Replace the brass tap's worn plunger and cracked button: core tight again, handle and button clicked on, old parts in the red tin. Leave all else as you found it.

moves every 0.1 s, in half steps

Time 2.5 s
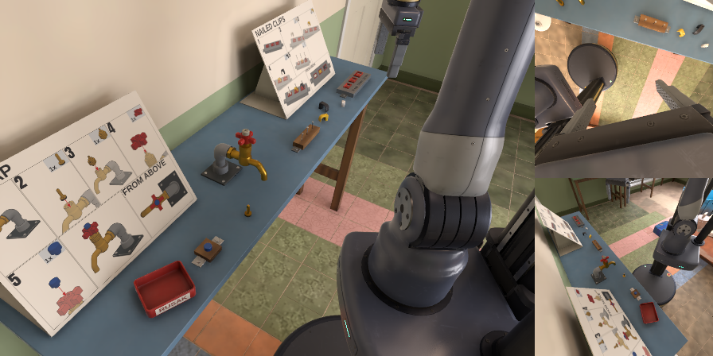C541 R571587452501600500500500600110e571509369

hold
R492502498500502500500
R481504494500504500500
R460510487502510501500
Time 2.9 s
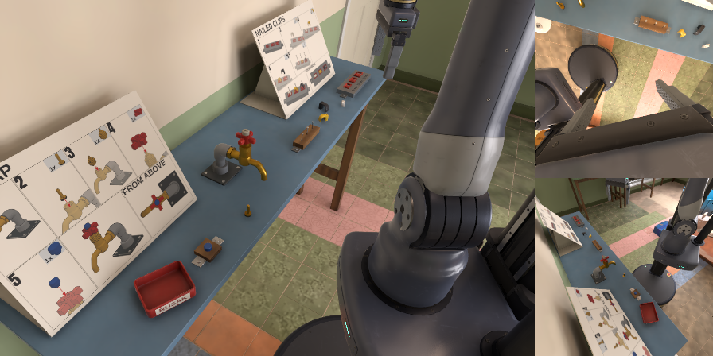C541 R569587451501600500501500600110e570509369

R437516480502516501500
R418520474499520502500
R411522470497522501500
R407524470500522500500
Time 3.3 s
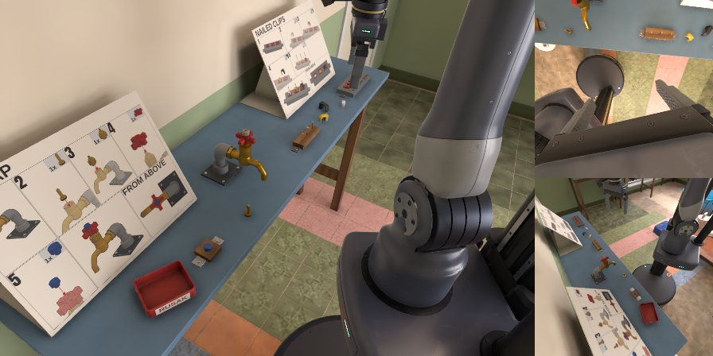C541 R550592445501600500518500598110e568508366

R405526470500522500500
R405526470499522502500
R405524470499522502500
R403524469499522502500
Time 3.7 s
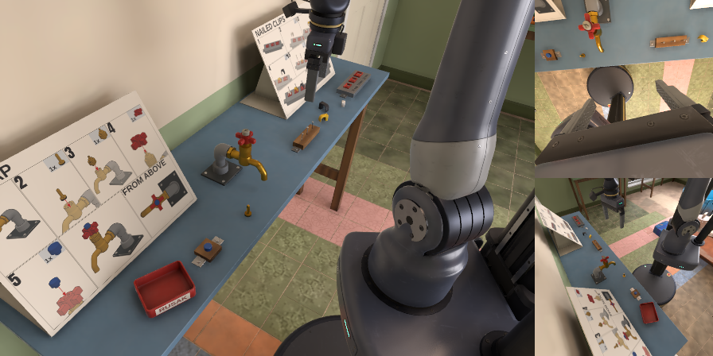C541 R529598439501600500534500594110e563509367

R405524470499522502500
R410524471499522502500
R418522474499520502500
R435518479500516500500
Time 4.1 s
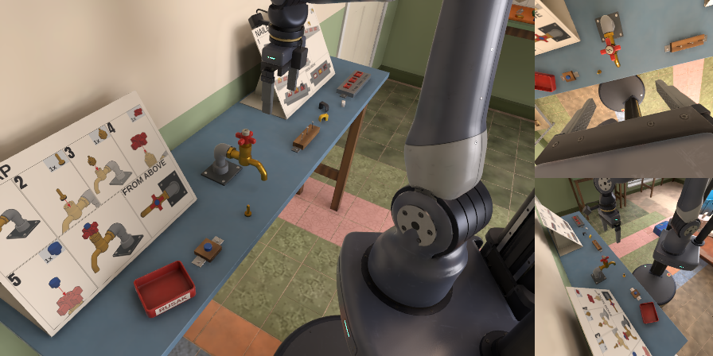C541 R510603433501600500548499587110e557510370

R456510486500512500500
R477506493499506502500
hold
hold
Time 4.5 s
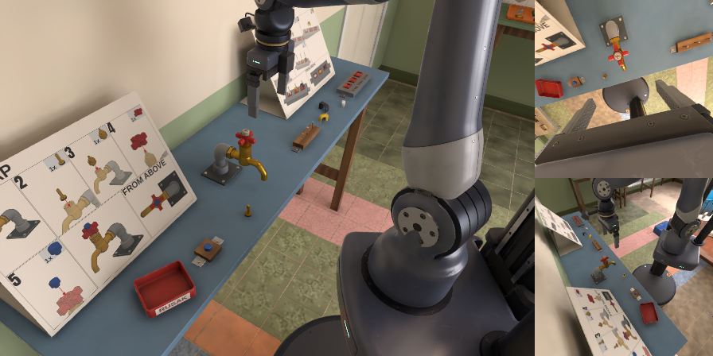C541 R506604431500600500552500585110e554511371

R502500501
hold
hold
R500502500500500500460
R492508504500500500460
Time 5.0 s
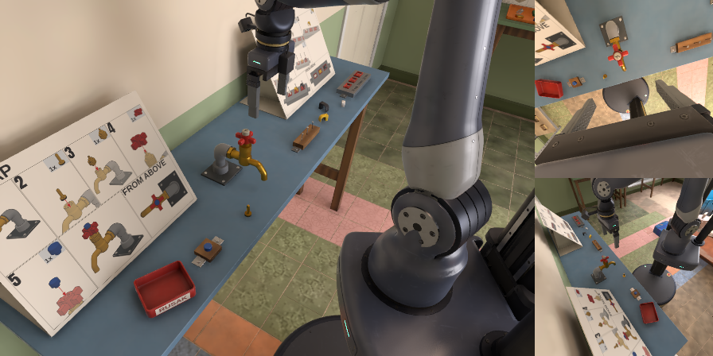C541 R506605432500600500552500586110e554511371

R482516509500500500460
R469530519
R455542528500498500500
R455554528500498500460
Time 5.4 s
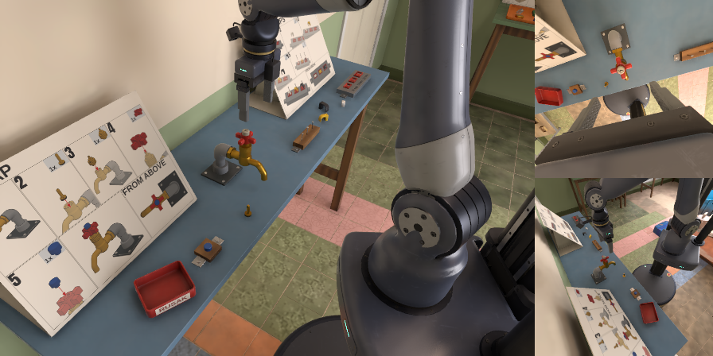C541 R499611436500600500551500586091e548514377

R461558523500498500460
R479546514500498500460
R492532504501500503461
R500516500501500503500
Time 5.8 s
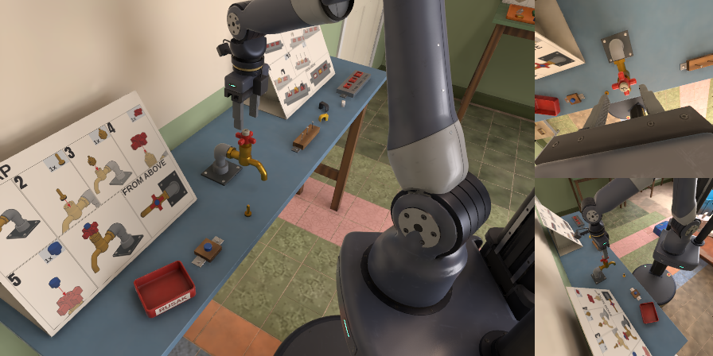C541 R494622439500600500551500586051e541519384

hold
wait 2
R501500498
hold
hold
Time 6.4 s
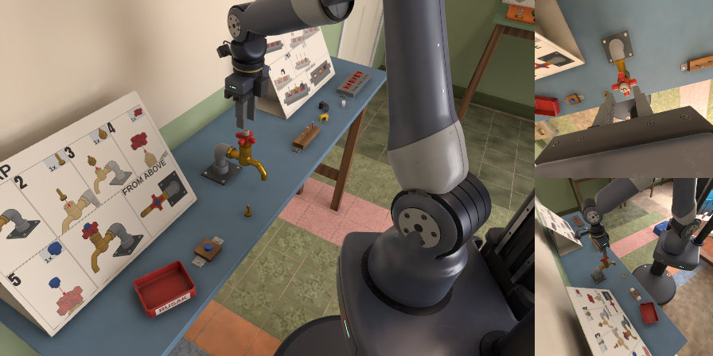C541 R494622439500600500550500586034e541519384

hold
R502506501
R500514500
R500526500
R501532498
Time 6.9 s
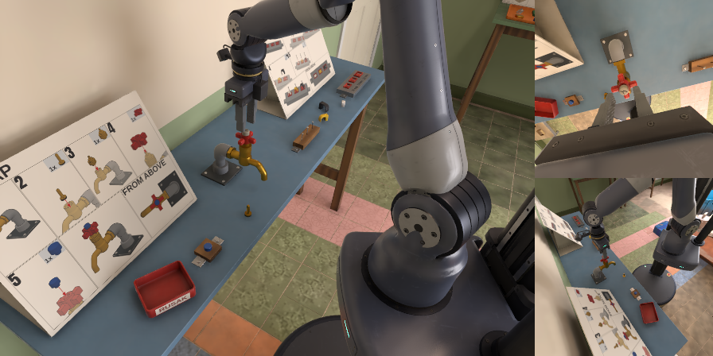C541 R494625439500600500550500586034e540520385

R501526498
R501516498
R500510500
hold
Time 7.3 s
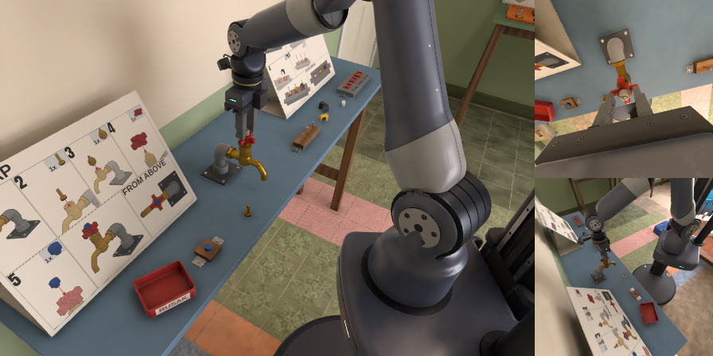C541 R494630439500600500550500586034e539521387

hold
R503498499500500500466
hold
hold
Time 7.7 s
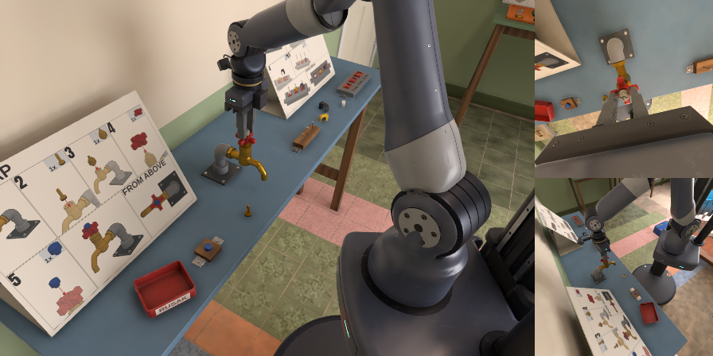C541 R494630439500600500550500586021e539521387

hold
hold
hold
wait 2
R501488498
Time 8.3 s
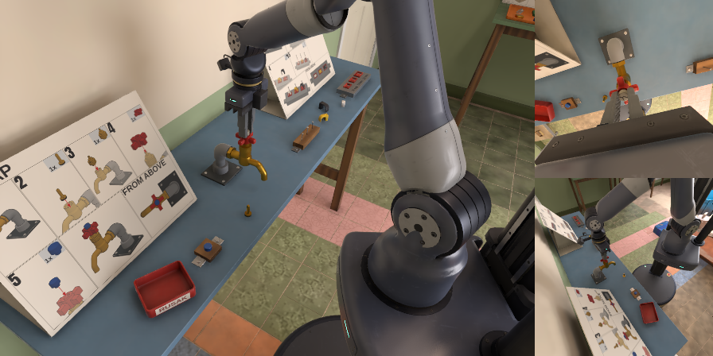C541 R494630439500600500550500586016e539521387

R499478497
R497466489
R491464476
R480476452
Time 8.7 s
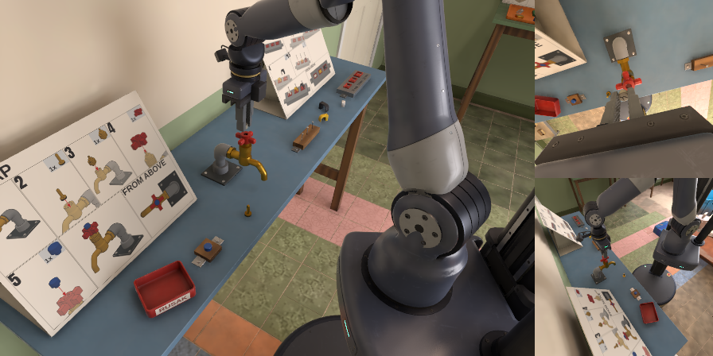C541 R492623435500600500550500586016e540519383

R471494428
R463504413
R461510406
R460518403
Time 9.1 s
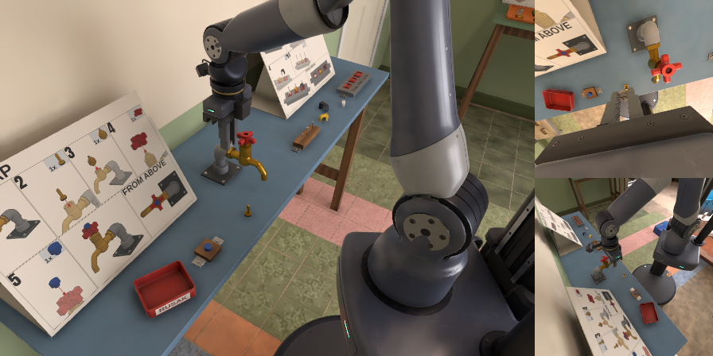C541 R485624419500600500550499586016e539516375

R461522406
R461526406
R462530408
R460532408
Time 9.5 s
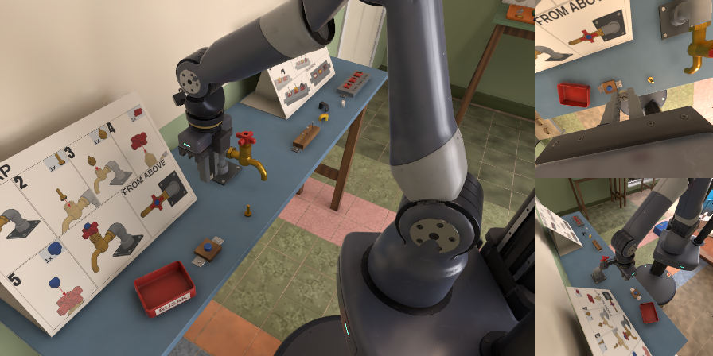C541 R475631396500600500550499586016e534517368

R460530408
R460530408
R462530408
R461532406
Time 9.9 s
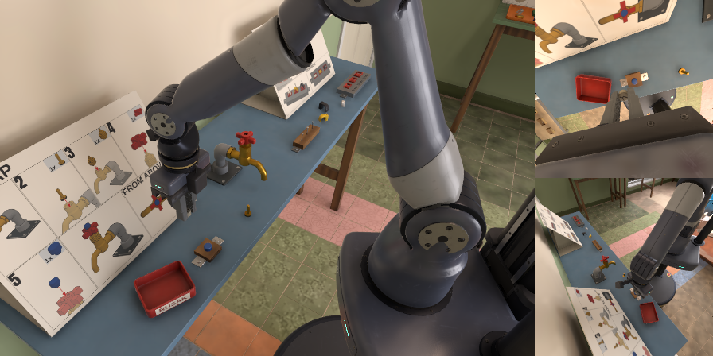C541 R467637378500600501550499586016e526519362

R462532408
R462532408
R464536415
R471548432
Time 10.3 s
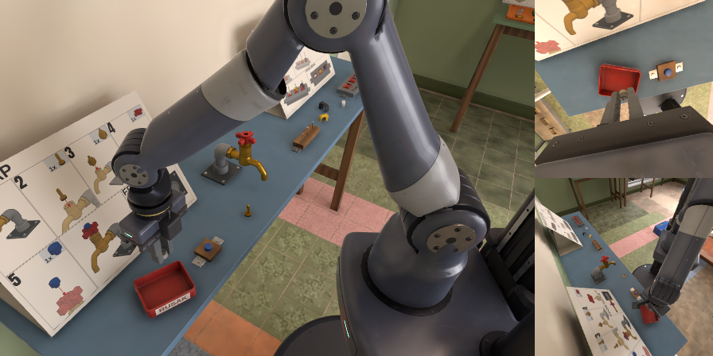C541 R458644358500600501550499586016e517524353

R481558454
R490550478
R496536492
R500516500
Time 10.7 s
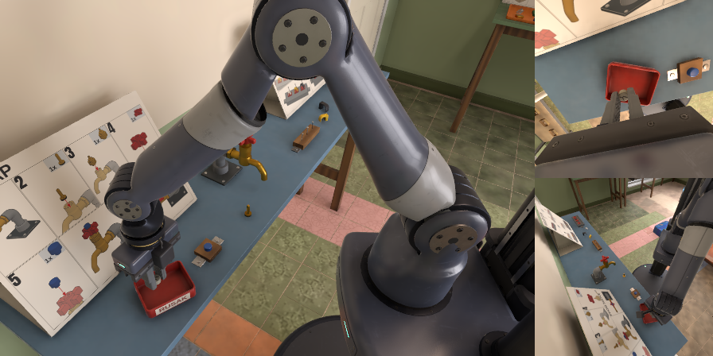C541 R455655351500600500550500586016e509531350

hold
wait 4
R504498501
hold
hold
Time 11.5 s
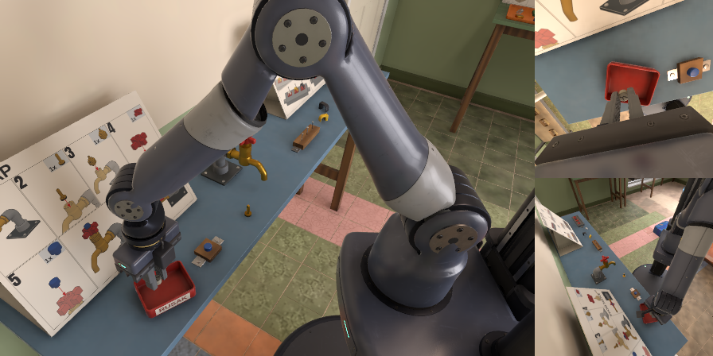C541 R456656351500600500550500586016e509531350

hold
R501512503
R501526503
R499542504
R499550504
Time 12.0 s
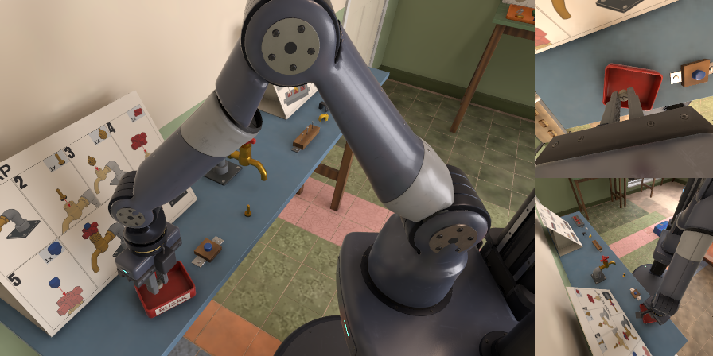C541 R455661352500600500550500586016e506534351

R499542504
R499524502
hold
R502502501
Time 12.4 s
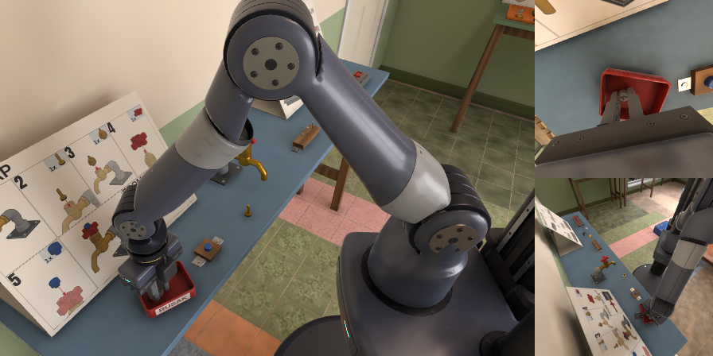C541 R455667352500600500550500586016e502538351

hold
hold
R502502501501500498510
hold
hold
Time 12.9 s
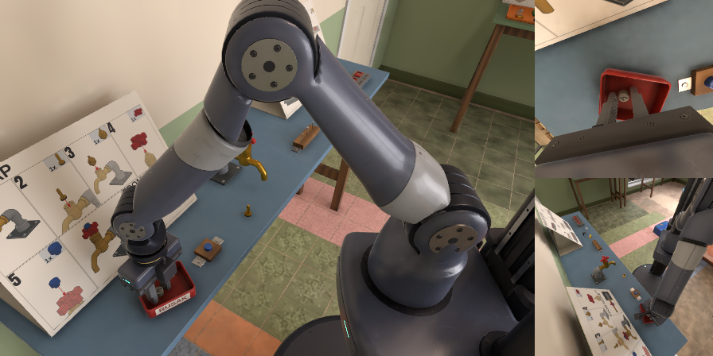C541 R455668352501600500550499586026e502538351

hold
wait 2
R502486501
R504468501
R503440503
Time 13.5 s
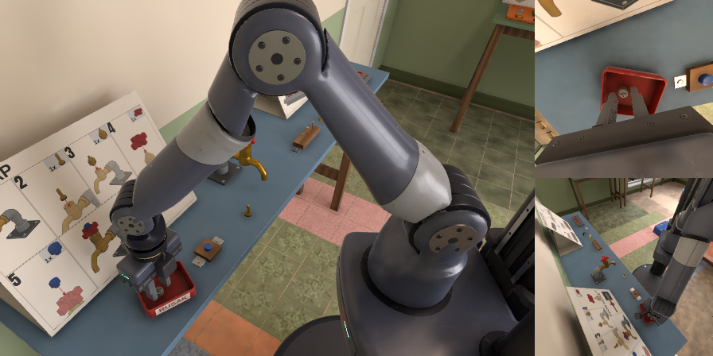C541 R455665352501600500550499586026e504536351

R505420510499500502540
R514418530499500502540
R524430550500500500540
R534444572501500498535
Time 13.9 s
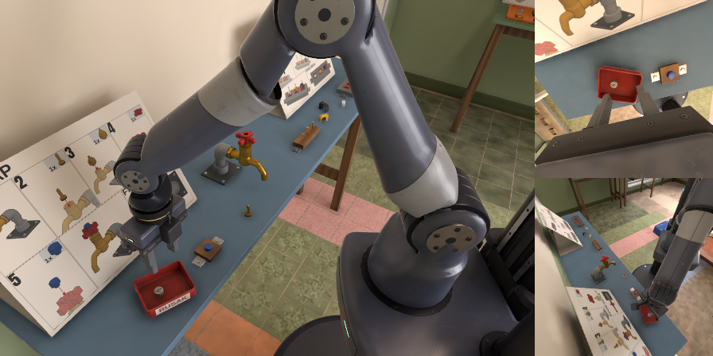C541 R459646360500600500550500586051e515526354

R539458588
R542466593
R544466594500500500500
R544466594
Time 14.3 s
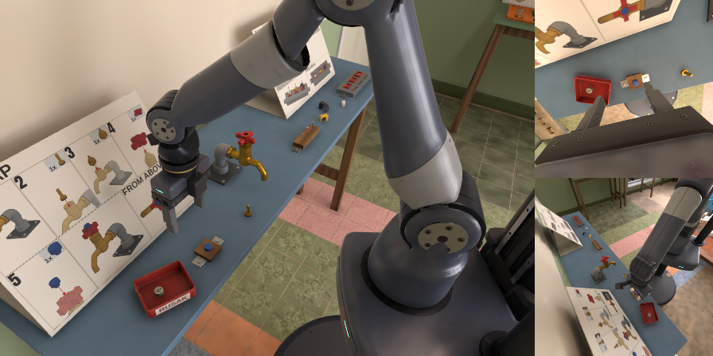C541 R467640378500600500550500586072e525520362

R541466595
R541466595
R542466593
R542466593
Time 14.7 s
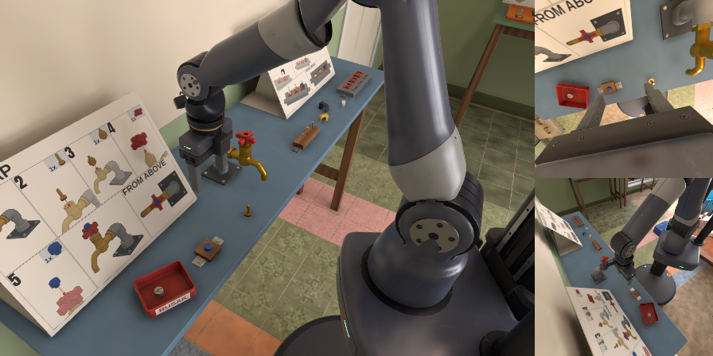C541 R477631401500600500550500586072e533518369

R542468593
R543470596
R541476595
R542484593
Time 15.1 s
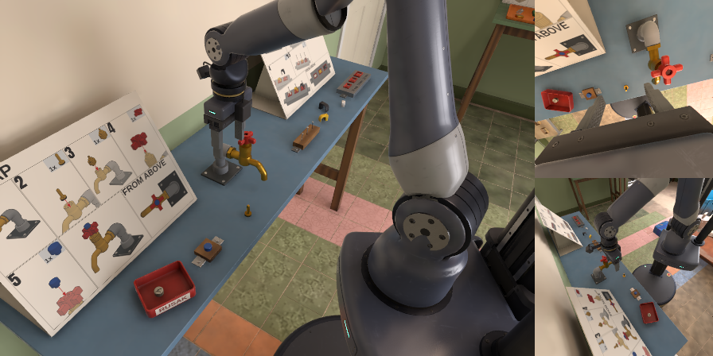C541 R486625422500600500550500586072e538517376

R544490594
R537498581
R528510564
R516530536
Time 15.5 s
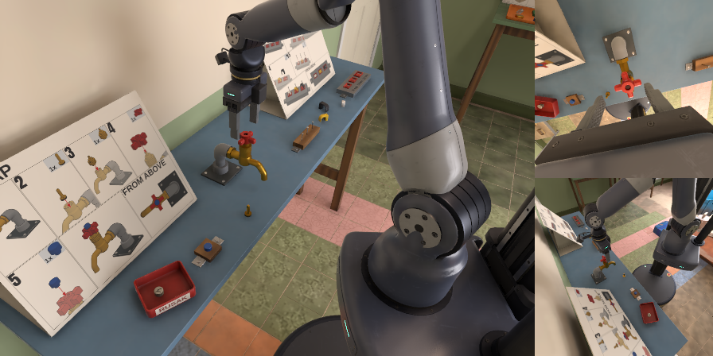C541 R493625437500600499550500586072e540520384

R507546517
R501544504
R500532500
R501516498
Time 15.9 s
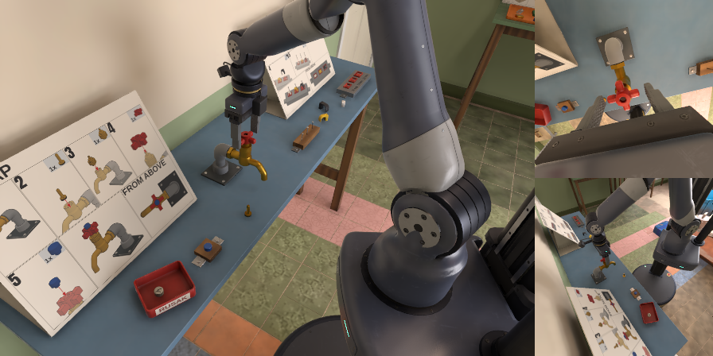C541 R494635439501600500550500586072e537523389

hold
hold
R501498498500500500460
R501498498500500500460
R500500500500500500460
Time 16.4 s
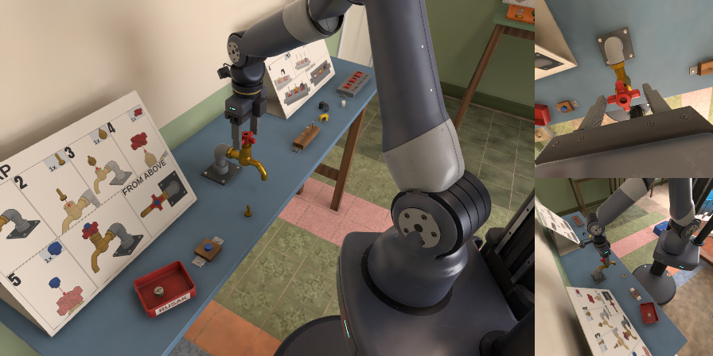C541 R494635439501600500550500586067e537523389

R502500501500500500460
R502500501502500501460
R502500501502500501490
R502500501500500500490
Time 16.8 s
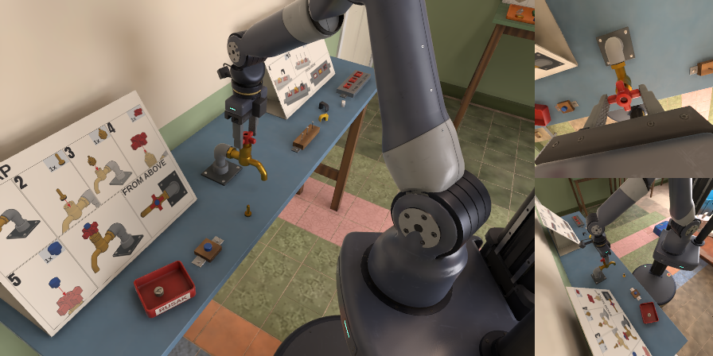C541 R494635439500600500550500586055e537523389

R502500501500500500490
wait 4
R502490501
R504478501
R505456506
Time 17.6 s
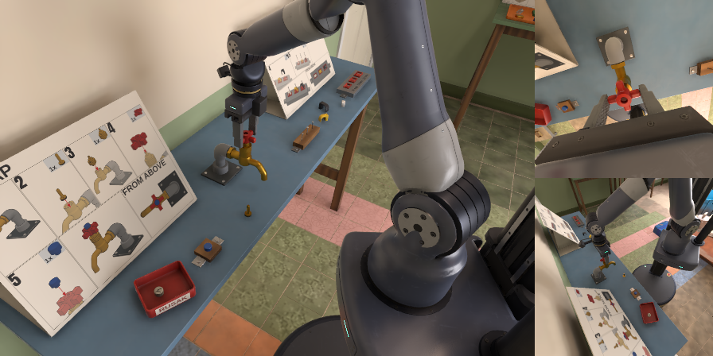C541 R494634439500600500550500586055e538522388

R510452514
R525466533
R539484556
R549500577
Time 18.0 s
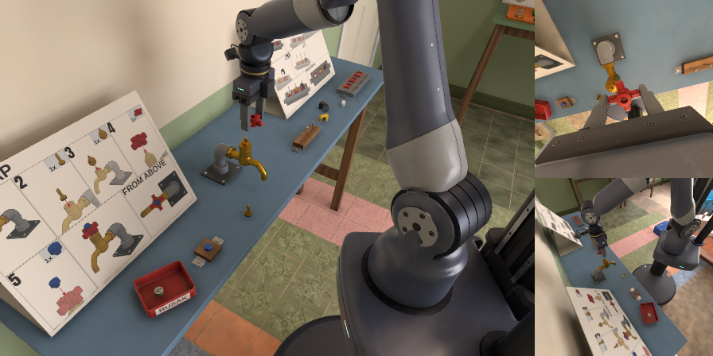C541 R499626447500600500550500586055e541521389

R554512582
R546534571
R534558553
R519586531
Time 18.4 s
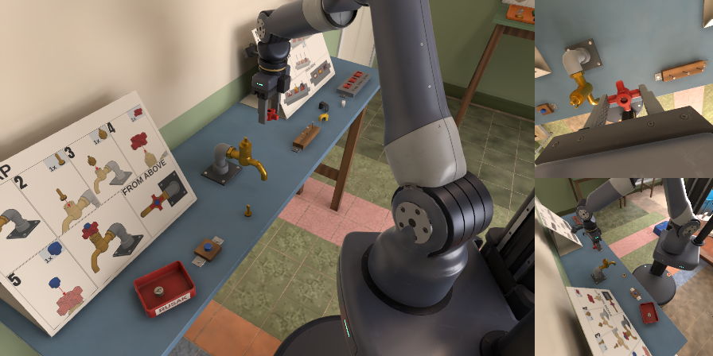C541 R509633462500600499550501586055e543528400

R509602511
R502608501
R501604498
R499594497
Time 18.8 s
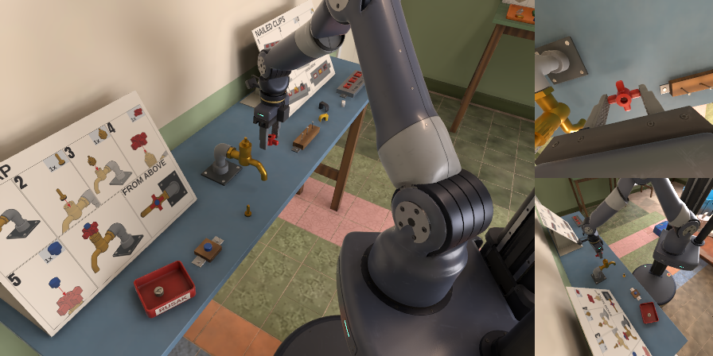C541 R510654464501600499550500587055e538538411

R498574499
R501552498
R501528498
R501510498
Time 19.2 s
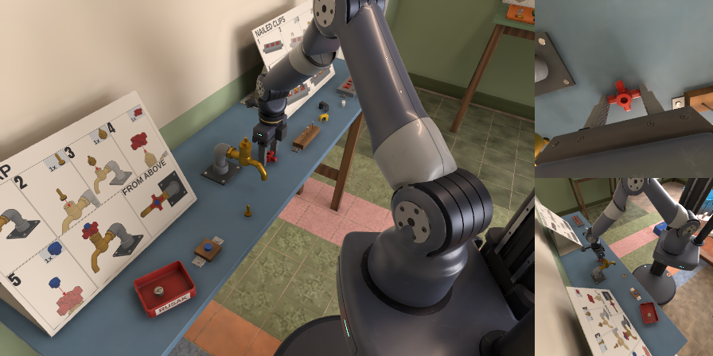C541 R510669463500600500550500587055e535545415

hold
hold
R501500498500500500512
hold
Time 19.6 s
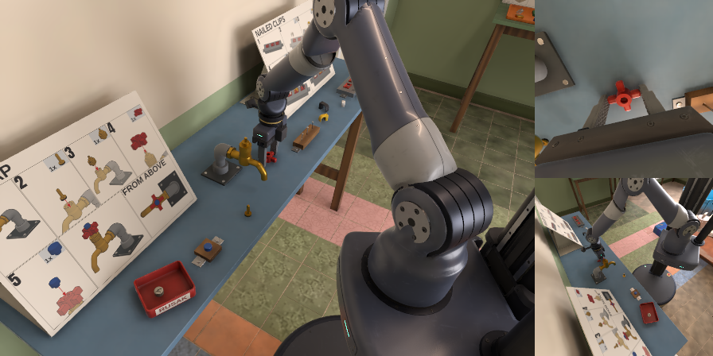C541 R510669463500600500550500587061e535546415

hold
hold
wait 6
R501484498
R501466496
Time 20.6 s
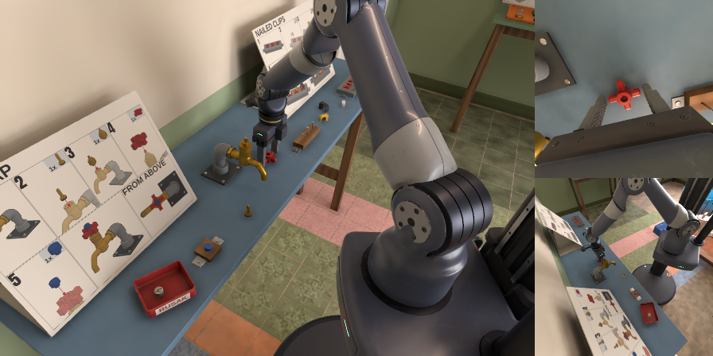C541 R510668463500600500550500587067e536545415

R501438496
R501414498500502500479
R501396498500508500500
R499392496500520500500
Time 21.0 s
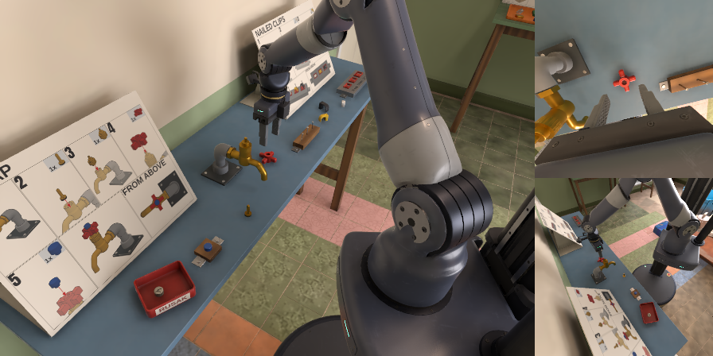C541 R510648463500600500554500584050e539535408

R495394490500544500500
R488400479500566500500
R474424458498576499500
R460452435498580499500
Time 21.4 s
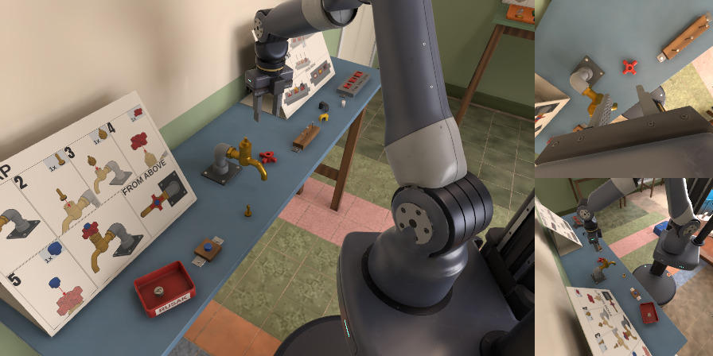C541 R505629457500600500588500548046e543525397

R450476421500582500500
R447494416500582500500
R457512432497582501500
R469526452497582501500
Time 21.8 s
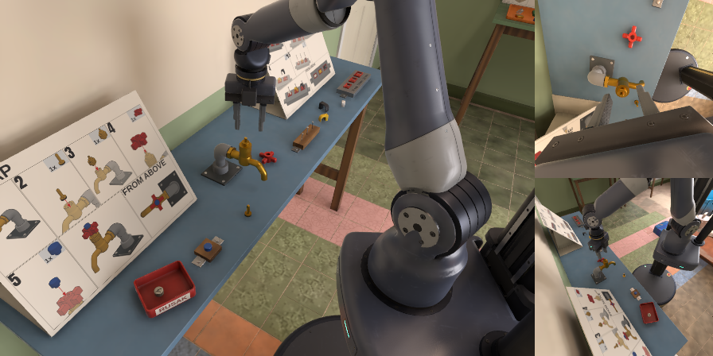C541 R495629441500600500599500488046e540521388

R485544474500574500500
R494558492500562500500
R501554498499540502500
R502536501499518502460
